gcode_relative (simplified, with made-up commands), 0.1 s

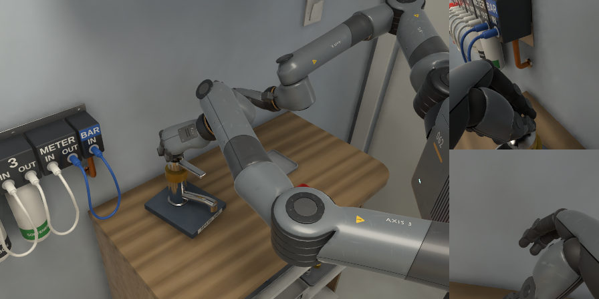R 570 -318 189, 58 21 -79, 61 -75 25, 67, tips 17 5 123, 27 88 125, 6 88 125, -16 88 121. L 677 -163 189, 32 -42 -85, -84 -54 -4, 0, tips 17 -40 124, 24 -52 125, 6 -46 121, -13 -41 61. Base. Camera 435 595 796, 11 -78 -61, -99 -16 2

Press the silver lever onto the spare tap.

T1 G91 G1 X0.0 Y0.0 Z0.0 A0.0 B0.0 C0.0 S66.2
T2 G91 G1 X0.9 Y0.5 Z-2.0 A0.0 B0.0 C0.0 S0.1
